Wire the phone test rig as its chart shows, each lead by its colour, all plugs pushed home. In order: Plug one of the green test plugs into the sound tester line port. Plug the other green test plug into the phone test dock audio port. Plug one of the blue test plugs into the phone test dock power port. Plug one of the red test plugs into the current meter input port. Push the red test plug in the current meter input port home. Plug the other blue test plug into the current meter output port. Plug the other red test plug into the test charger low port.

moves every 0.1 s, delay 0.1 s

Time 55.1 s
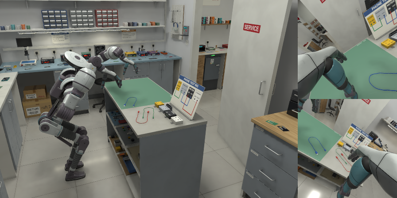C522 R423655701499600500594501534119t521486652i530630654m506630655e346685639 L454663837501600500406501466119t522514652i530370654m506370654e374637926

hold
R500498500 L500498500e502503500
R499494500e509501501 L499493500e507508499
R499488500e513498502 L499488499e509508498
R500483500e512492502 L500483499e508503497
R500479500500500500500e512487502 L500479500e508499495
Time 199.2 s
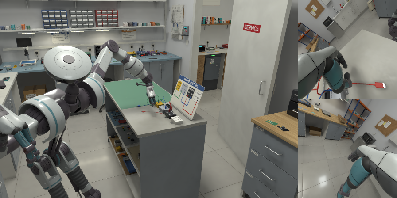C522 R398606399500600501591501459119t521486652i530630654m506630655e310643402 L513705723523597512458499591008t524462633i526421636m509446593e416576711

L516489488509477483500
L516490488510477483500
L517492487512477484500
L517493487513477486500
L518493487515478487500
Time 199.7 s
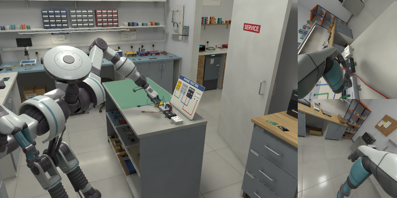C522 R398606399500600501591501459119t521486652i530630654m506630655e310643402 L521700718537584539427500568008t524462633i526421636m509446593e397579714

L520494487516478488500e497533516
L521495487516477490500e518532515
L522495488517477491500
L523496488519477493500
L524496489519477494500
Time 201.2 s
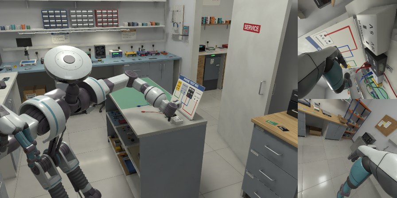C522 R399606399500600501591501459119t521486652i530630654m506630655e310643402 L553697711464513592407503464008t524462633i526421636m509446593e462644711

hold
hold
hold
hold
hold
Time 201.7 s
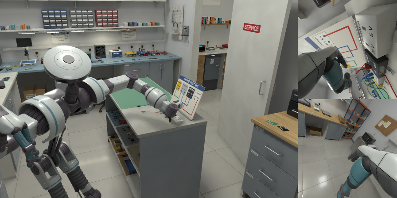C522 R398606399500600501591501459119t521486652i530630654m506630655e310643402 L553697711465512593407503464008t524462633i526421636m509446593e463644711

L500500501
hold
hold
hold
L500507501
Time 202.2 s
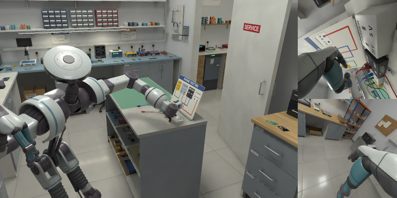C522 R398606399500600501591501459119t521486652i530630654m506630655e310643402 L553697712465512593407503464008t524462633i526421636m509446593e462644711

L499514503
L498521505
L496524509
L495524513
L494521515
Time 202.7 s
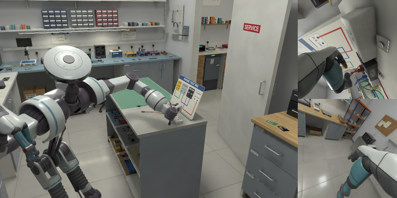C522 R398606399500600501591501459119t521486652i530630654m506630655e310643402 L552707715465512593407503464008t524462633i526421636m509446593e463646711

L494514514
L495507512499500500500
L497502507
hold
hold
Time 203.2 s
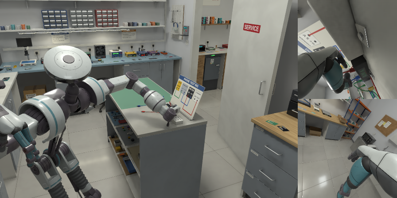C522 R398606399500600501591501459119t521486652i530630654m506630655e310643402 L550711720464512593407503464008t524462633i526421636m509446593e461645712

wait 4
L499500500
hold
hold
hold
L500499501t500495500i500504500
L500499502499500501500t500494500i500505500
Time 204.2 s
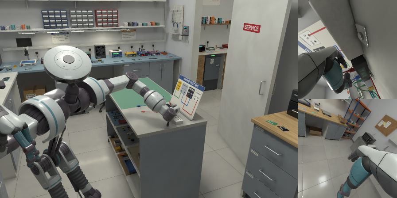C522 R398606399500600501591501459119t521486652i530630654m506630655e310643402 L550711720464512593407503464008t524462633i526421636m509446593e461645712

Li501505500
L500500500499500500500t500497500i501505500
Lt500498500i501505500
Lt500497500i500505500
Lt500496500i500505500
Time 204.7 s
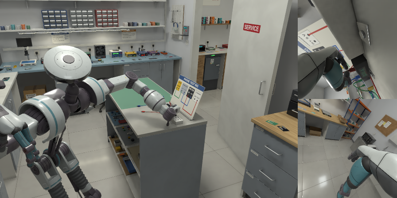C522 R398606399500600501591501459119t521486652i530630654m506630655e310643402 L550711720464513592407501464000t524455634i527431636m509446593e461644712

Lt500496500i500504500
Lt500499500
Lt501496498i501505498m500500498
Li501505497m500500497
Lm500500497
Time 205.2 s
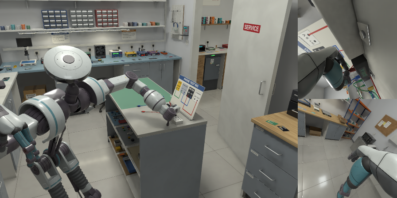C522 R398606399500600501591501459119t521486652i530630654m506630655e310643402 L550711721464513592407502464000t524453634i528434636m509446591e461644712

Lt500496498
L499501500m500500499
L497502500m500500499
L497503501
L498504501
L499505501
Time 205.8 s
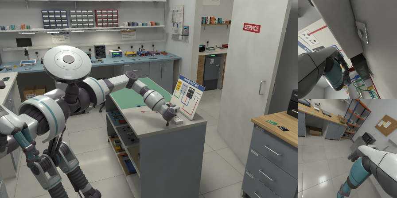C522 R398606399500600501591501459119t521486652i530630654m506630655e310643402 L549712721464514592407502464000t523453634i528434636m509446589e461644712

L499506501
Lt502495497i501506497m500500499
L500505500
hold
Lt502493497i501507496m500500498
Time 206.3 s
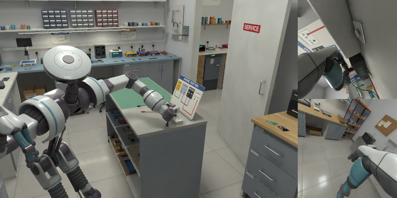C522 R398606399500600501591501459119t521486652i530630654m506630655e310643402 L549712721464514592407502464000t523452633i528434636m509446588e461644712

hold
L500507501i502508495
L500508501t503492496i502509495m500500499
hold
Lt503491495i502510494m500500499
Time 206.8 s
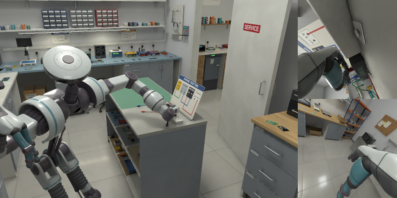C522 R397606398500600501591501459119t521486652i530630654m506630655e310643402 L549712721464514592407502464000t523452633i528433636m509446586e461644712

hold
Lt503490495i502511494m500500499
hold
L500504500t502495496i501505496m500500501
L500501501t501505500i499494499m500500505
L501500501t501511500i498487500m500500507
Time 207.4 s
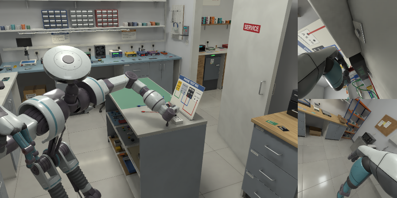C522 R398606399500600501591501459119t521486652i530630654m506630655e310643402 L548712721464514592407502464000t523453632i528433635m509446587e460644712

L500498499t501512501i498486501
L498490491t501510500
L493481484499501500500t500504500i500497500
L480478490495506498500t500501500
L468479502490513497500t500499500e460446519
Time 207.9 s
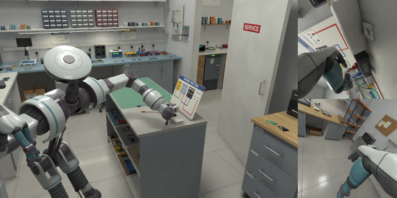C522 R398606399500600501591501459119t521486652i530630654m506630655e310643402 L546706716468517593405502468012t524465633i526419636m509446592e457638714

L464483511485517497500t500499500e442435522
L466488515482519497500e429439520
L468493517480520498500e424442513
L470495517480521500500e422442505
L472495517480521501500
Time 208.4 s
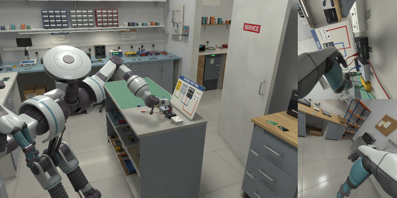C522 R398606399500600501591500459119t521486652i530630654m506630655e310643402 L530701723503545589400501503011t524464633i526419636m509446592e422607722

L473496518480521502500
L474496519480520504500e431467491
L475498520480520505500e440474489
L476498520480521506500e456474487
L477498521481521508500
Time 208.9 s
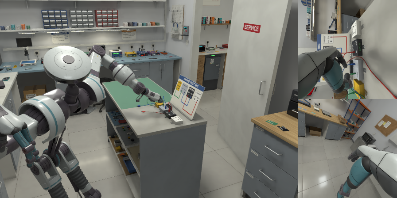C522 R398605399500600501591500459119t521486652i530630654m506630655e310643402 L517700732528574561409500542011t524464633i526419636m509446592e391589718

L479498521482520509500
L480500522483520510500
L480500522483521512500
L480500523484522514500
L481502524485522515500
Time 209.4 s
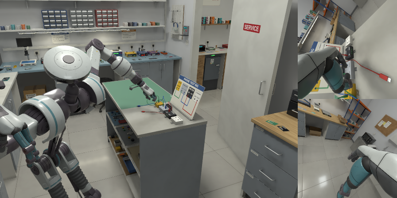C522 R398606399500600501591501459119t521486652i530630654m506630655e310643402 L507701741529591529430500571011t524464633i526419636m509446592e398576712

L482504523486522517500
L483505523488521518500
L484506522489521519500
L485507522491522520500
L486509522493522521500
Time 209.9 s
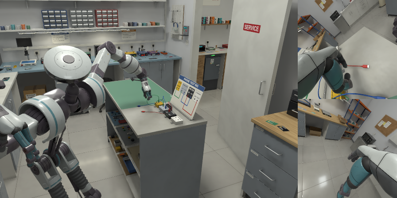C522 R398606399500600501591501459119t521486652i530630654m506630655e310643402 L496704752502600500467500595011t524464633i526419636m509446592e423586715

L488511521494522521500
L490515520496522522500
L492519519498520520500
L497523515499513514500
L500521511500505507500
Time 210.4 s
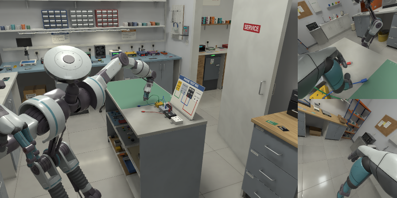C522 R398606399500600501591501459119t521486652i530630654m506630655e310643402 L492712761473596498498501600011t524464633i526419636m509446592e445610717

L500513506501502503500
hold
hold
hold
L495507503
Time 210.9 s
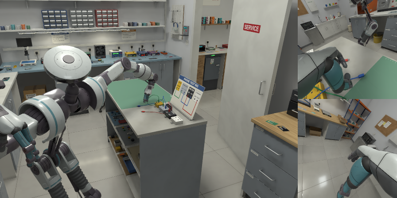C522 R398606399500600501591501459119t521486652i530630654m506630655e310643402 L491715762471596499499500600011t524464633i526419636m509446592e447614717

L489514505
L484523507
L484527507501500500500
L488525504
L494519501
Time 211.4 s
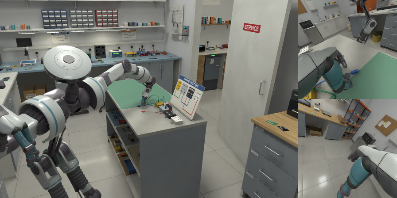C522 R398606399500600501591501459119t521486652i530630654m506630655e310643402 L485726765471596500499500600011t524464633i526419636m509446592e448619718

L499510500
L500503501
L500499501500501500500
hold
hold
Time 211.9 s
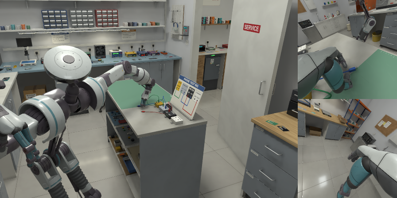C522 R398606399500600501591501459119t521486652i530630654m506630655e310643402 L484728765471596500500500600011t524464633i526419636m509446592e448621718

hold
L500502499
L500503499
L500504499
L500505500
L500506500
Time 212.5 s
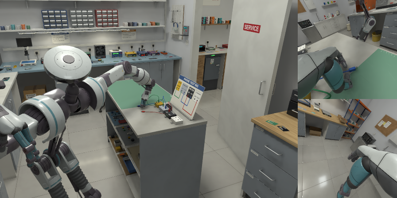C522 R398606399500600501591501459119t521486652i530630654m506630655e310643402 L484730765471596500500500600011t524464633i526419636m509446592e448622718

L500506500
L500505500
L500500500
hold
hold
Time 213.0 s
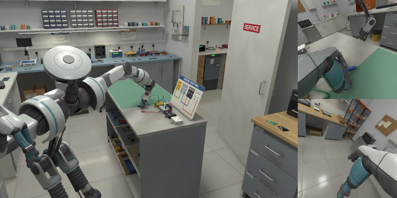C522 R398606399500600501591501459119t521486652i530630654m506630655e310643402 L484731765471596500500500600011t524464633i526419635m509446592e449623718

hold
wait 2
L500497500t500499500i500502500
L500494500t500496500i500505500
hold
Li501505500
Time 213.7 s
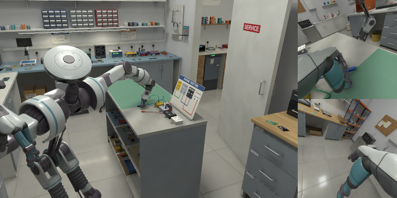C522 R398606399500600501591501459119t521486652i530630654m506630655e310643402 L484729765471596500500500600006t524461633i526423635m509446592e448621718

Lt500498500i501505500
Lt500498500i501505500
Lt499497500i500505500
Lt499496500i500505500
Lt500496500i500505500
